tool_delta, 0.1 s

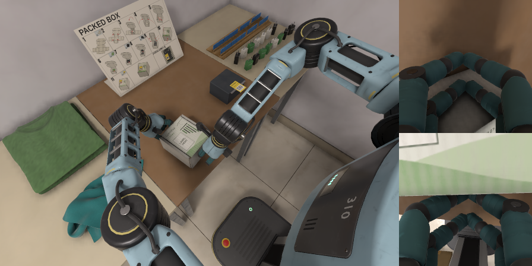R 17 615 264, -25 97 4, 64 14 75, 0, tips 19 -3 128, 19 7 131, -19 7 130, -19 -3 129. L -146 609 377, 35 86 36, 56 -50 66, 0, tips 18 4 130, 19 -9 131, -19 -6 131, -19 7 129. Base. Camera 654, -2 86 51, 100 2 0

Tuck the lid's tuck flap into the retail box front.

R503500501500500500500t500520488i500464473m500468476r500529478 L500500500500500500500t500500499i500504498m500504498r500498499 B500500500
